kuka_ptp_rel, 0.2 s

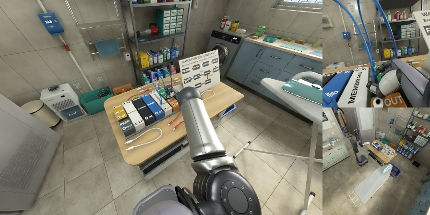R joints 100 20 -31 63 -53 69 111, 634 -347 850, 45 75 -49, 89 -42 18, 2, tips 19 29 90, 15 49 92, 6 38 53, -8 36 47. Torso joints 704. Base. Head -28 48. Camera 118 -38 1375, 59 -32 -74, -47 -88 0

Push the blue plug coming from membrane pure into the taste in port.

PTP_REL {A1 -0.61, A2 0.25, A3 0.56, A4 -0.21, A5 1.11, A6 0.41, A7 -2.01}
GRIP(0.0)
